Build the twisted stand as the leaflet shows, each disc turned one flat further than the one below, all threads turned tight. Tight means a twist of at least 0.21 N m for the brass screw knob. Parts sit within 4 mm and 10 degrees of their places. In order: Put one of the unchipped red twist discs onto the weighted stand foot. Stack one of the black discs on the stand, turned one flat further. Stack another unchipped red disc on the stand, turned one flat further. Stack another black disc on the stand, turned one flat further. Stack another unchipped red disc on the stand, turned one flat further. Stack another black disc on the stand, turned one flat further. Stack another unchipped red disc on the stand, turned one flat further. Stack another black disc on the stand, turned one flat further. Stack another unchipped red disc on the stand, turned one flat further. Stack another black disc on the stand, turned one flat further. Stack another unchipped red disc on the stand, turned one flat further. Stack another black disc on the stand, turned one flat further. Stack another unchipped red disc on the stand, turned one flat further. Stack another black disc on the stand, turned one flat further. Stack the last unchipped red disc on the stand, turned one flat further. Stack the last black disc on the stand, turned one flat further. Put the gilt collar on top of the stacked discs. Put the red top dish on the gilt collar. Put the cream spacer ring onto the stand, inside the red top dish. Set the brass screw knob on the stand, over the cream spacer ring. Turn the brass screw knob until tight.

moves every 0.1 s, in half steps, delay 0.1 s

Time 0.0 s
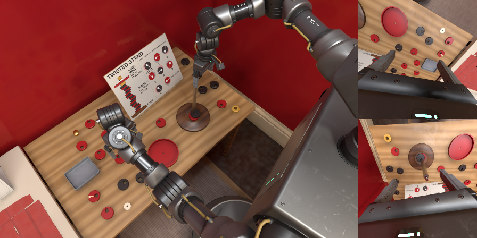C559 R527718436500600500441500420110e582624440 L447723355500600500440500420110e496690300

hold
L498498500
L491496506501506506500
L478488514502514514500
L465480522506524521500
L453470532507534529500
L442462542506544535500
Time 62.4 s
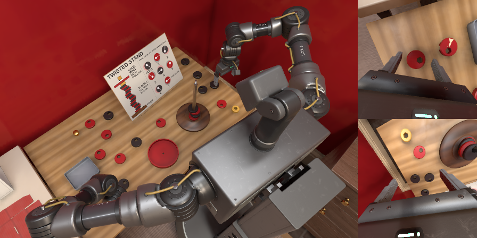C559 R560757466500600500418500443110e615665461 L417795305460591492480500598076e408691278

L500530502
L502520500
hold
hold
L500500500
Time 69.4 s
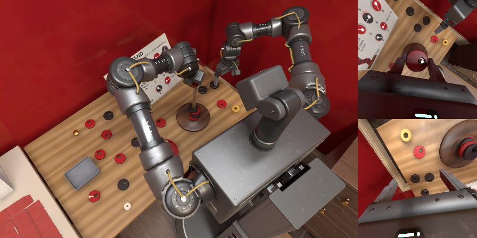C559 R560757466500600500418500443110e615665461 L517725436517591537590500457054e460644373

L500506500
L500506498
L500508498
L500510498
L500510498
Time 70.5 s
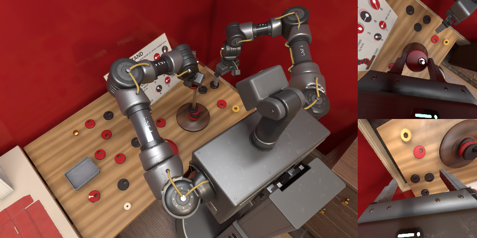C559 R560757466500600500418500443110e615665461 L517728436517591537591500458054e459646374

L500536498502500498500
L500544500506500497500
L500538500513500494500
L500526500521502490500
L500524498526500487500
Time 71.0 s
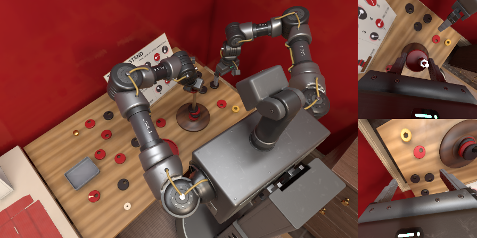C559 R560757466500600500418500443110e615665461 L517737436520588542591500458055e454655374

L500530498526500487500
L500546498524500488500
L500558498524500488500e460578482
L500566498524500488500e459592477
L500568498523500490500
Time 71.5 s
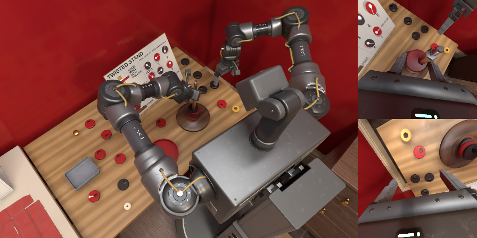C559 R560757466500600500418500443110e615665461 L518748436529574561591500458055e444674369

L500578498515500493500
L500588498
L500586498
L500578498
L500564498
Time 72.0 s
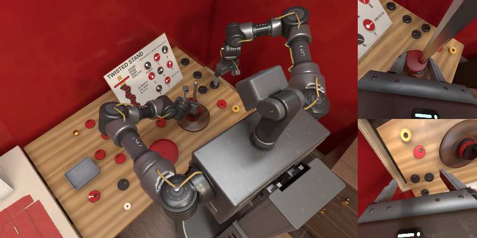C559 R560757466500600500418500443110e615665461 L518769436532567567591500458055e442695365

L500550498
L500532498
L500520498500500500521
L500510498
hold
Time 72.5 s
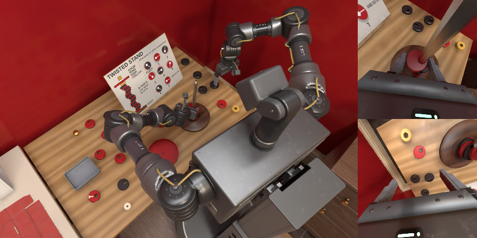C559 R560757466500600500418500443110e615665461 L518779436532567567591500458066e444702364

hold
hold
hold
L495490493e494486501
L489482482
L479472463498502500500
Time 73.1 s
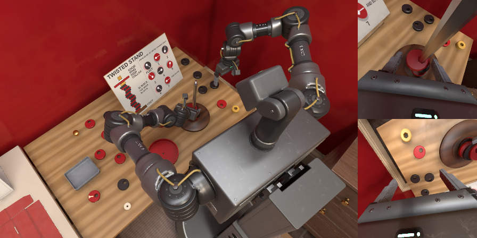C559 R560757466500600500418500443110e615665461 L517777435532567568591500458076e442700363

L468468445496506503500
L449468426496510503500
L432478410492514503500
L420488400490518504500e421456420
L418494399491520506500e427454415
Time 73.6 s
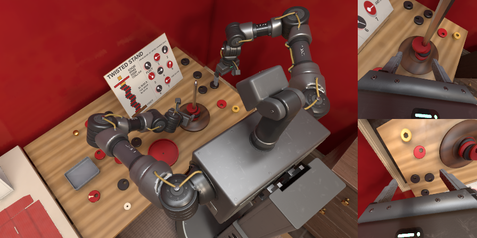C559 R560757466500600500418500443110e615665461 L505771418535570562587500451076e426690349

L416502399489522506500e430468402
L416506401489522508500e437482393
L414510399489522508500e445480392
L414510399487524508500e455486390
L410514400488524510500e463488391
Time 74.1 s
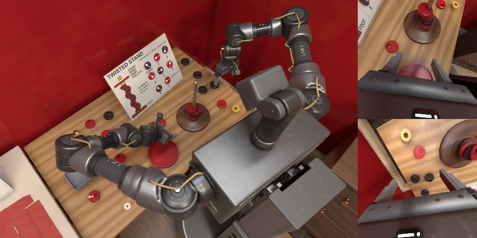C559 R560757466500600500418500443110e615665461 L483772392541577549577501436076e411684323

L410518400488524510500e471492393
L410518402488524512500e479488400
L408516402488524512500e484480407
L408516402490522512500e490486406
L408516404490520512500e496494407
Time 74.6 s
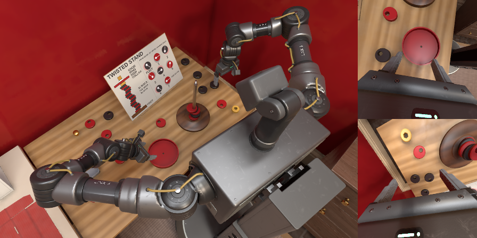C559 R560757466500600500418500443110e615665461 L461775367541585533562500421076e406681297

L406516403492518512500e500488417
L408518404492518510500e503484424
L418524415493514509500
L431526429493512507500e507508448
L455528453495508505500
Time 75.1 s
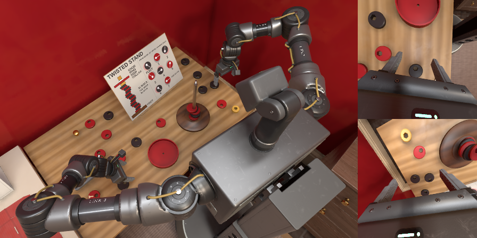C559 R560757466500600500418500443110e615665461 L439780344537590522550500413076e407680278

L477526475
L493522493
L498518498500500502500
hold
hold
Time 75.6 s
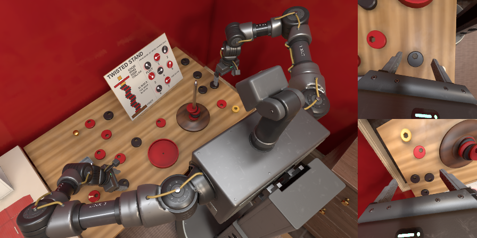C559 R560757466500600500418500443110e615665461 L434786339536591519547500412076e407682278

hold
L500508500500502500500
L498520500500504500500
L498536500500504500500
L498548498500504500500
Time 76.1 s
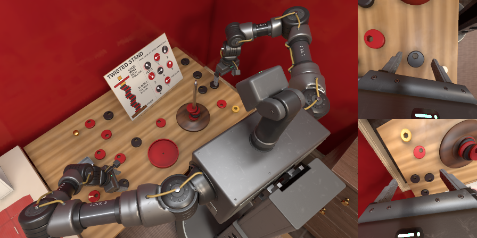C559 R560757466500600500418500443110e615665461 L434790339536591519546500411076e407684280

L500548498500504500500
L500542500
L500530500
L500518500
L500508500
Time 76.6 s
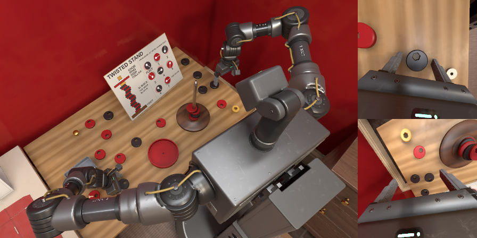C559 R560757466500600500418500443110e615665461 L434799339537591518544500410076e407689284

hold
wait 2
L500500500500500500460
L500500500500500500460
L500500500500500500460
L500500500500500500460
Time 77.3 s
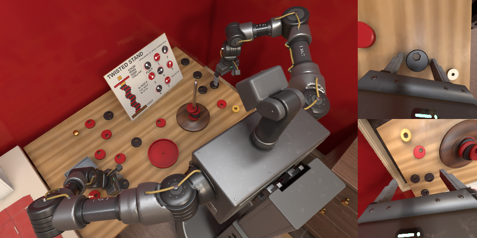C559 R560757466500600500418500443110e615665461 L434800339537591518544500410056e407690284

L500500500500500500490
L500500500500500500490
L498494498500500500490
L495484497
L493472497
L492460501
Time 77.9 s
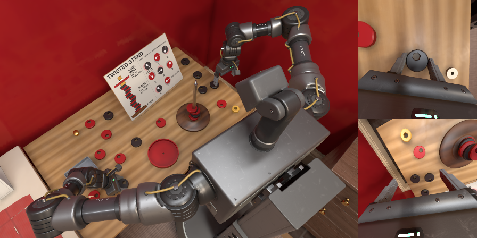C559 R560757466500600500418500443110e615665461 L433798338537591518544500410054e407688282

L503448516
L521438539500502500500
L540430558
L555426574498504500500e493468556
L564426578e494466572
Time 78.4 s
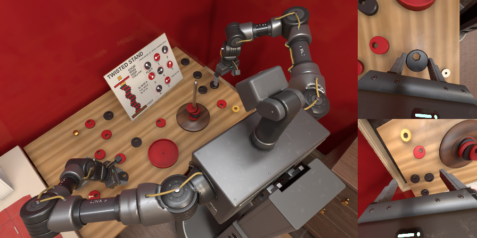C559 R560757466500600500418500443110e615665461 L438783347537591518543500410054e406681287

L567426580500504500500
L568426578
L569424573500504498500
L571422571500504498500
L573422571
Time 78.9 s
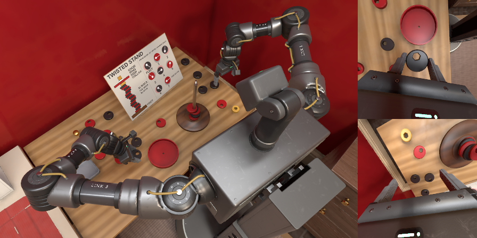C559 R560757466500600500418500443110e615665461 L455764367537591516540500408054e406673306

L575424572500504500500e519454588
L577428572e528448595
L577432572500504500500
L578434576
L576438578502502500500
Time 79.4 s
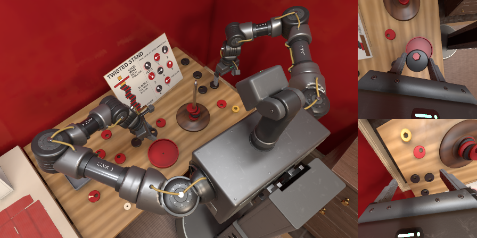C559 R560757466500600500418500443110e615665461 L474745386537592515538500407054e414661330

L577438580502502500500
L579440582
L579440582500504500500e567460584
L579444580e572458577
L579444582e577458572
